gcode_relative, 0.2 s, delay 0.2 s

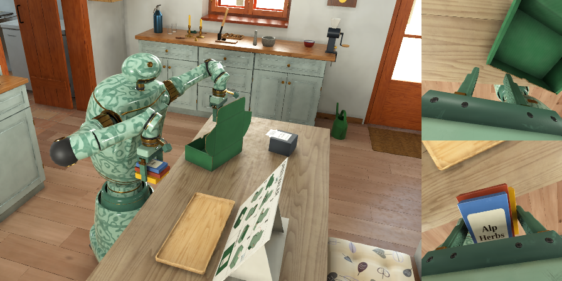R 389 -293 155, 0 0 -100, 0 -100 0, 90. L 386 291 148, -2 0 -100, 0 -100 0, 50. Base. Camera 1050 -1217 893, -37 80 -47, 90 44 4

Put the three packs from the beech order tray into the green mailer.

T1 G91 G1 X0.0 Y0.0 Z0.0 A0.0 B0.0 C0.0 S79.5
M100 (base) -13.8 29.6 -0.3
